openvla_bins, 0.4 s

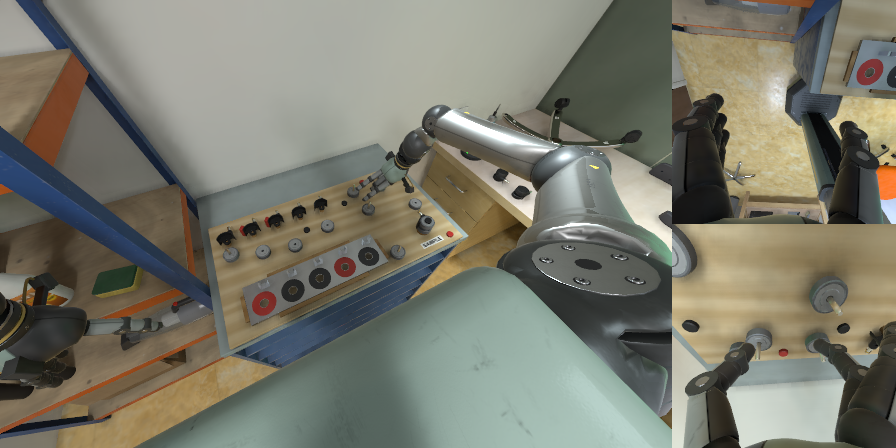R 177 -143 839, -21 34 92, -86 39 -34, 68, tips 0 -43 145, 23 102 129, 0 42 147, -23 102 129. L -409 216 397, 0 58 81, 90 -35 25, 126, tips 0 76 145, 23 -74 147, 0 -74 147, -23 -74 147. Base. Camera 1555, 0 -58 -81

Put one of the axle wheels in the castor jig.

139 94 165 128 134 138 137 128 128 128 128 128 128 128 128 128 128 128 128 128 128 128 128 128 128 255 128 128 128 128 128 128 128 128 128 128 128 128 128 128 128
